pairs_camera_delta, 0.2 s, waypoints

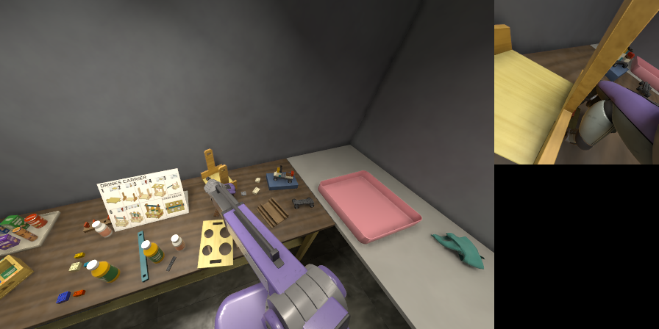R -125 189 1082, -12 61 78, 84 -37 41, 19, tips 18 19 122, 21 74 123, 7 32 70, -8 28 65, -17 31 57. Base. Camera 897, 0 -74 -67

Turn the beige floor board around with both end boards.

position x=+15 y=-3 z=+2 rotation rx=+0.5 ry=-6.2 rz=-5.8 grip=-15 thumb thumb_x=+1 thumb_y=+34 thumb_z=-12 index index_x=-1 index_y=-36 index_z=-12 middle middle_x=+0 middle_y=+0 middle_z=+0 ring ring_x=+0 ring_y=+0 ring_z=-2 little little_x=+0 little_y=+0 little_z=+1 | base forward=+0 left=+0 turn_left=+0.0
